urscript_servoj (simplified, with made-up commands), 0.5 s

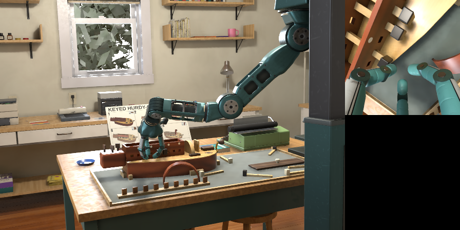R joints -63 40 58 -53 -78 -109, 463 435 117, 26 -5 -96, -96 11 -27, 23, tips 0 -20 153, 17 10 152, -17 10 152. Torso joints 683. Base. Camera -971 1074 503, 88 -46 -14, -47 -88 -3
servoj([-1.0917, 0.7054, 1.0071, -0.9279, -1.3677, -1.9090])
rq_move(216)
set_thumb([0.000, -0.020, 0.153])
set_index([0.017, 0.010, 0.152])
set_middle([-0.017, 0.010, 0.152])
set_torso([0.683])
set_base([0.000, 0.000, 0.0000])

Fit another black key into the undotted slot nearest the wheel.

servoj([-1.0803, 0.7121, 0.9967, -0.9255, -1.3550, -1.9124])
rq_move(215)
set_index([0.017, 0.010, 0.153])
